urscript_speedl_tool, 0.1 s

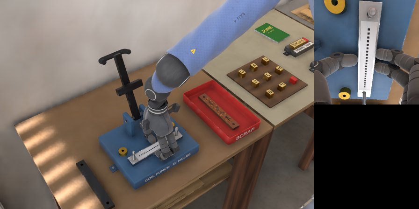R -7 938 735, -1 100 -2, 58 -1 -81, 32, tips 0 -29 157, 15 25 159, -15 26 159. Camera 1779, -1 71 71, 100 1 0

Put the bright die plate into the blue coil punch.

speedl(in_tool([-0.003, 0.001, -0.006, 0.00, 0.00, 0.00]), a=5)
rq_move(191)
set_thumb([0.000, 0.000, 0.000])
set_index([0.000, 0.000, 0.000])
set_middle([0.000, 0.000, 0.000])
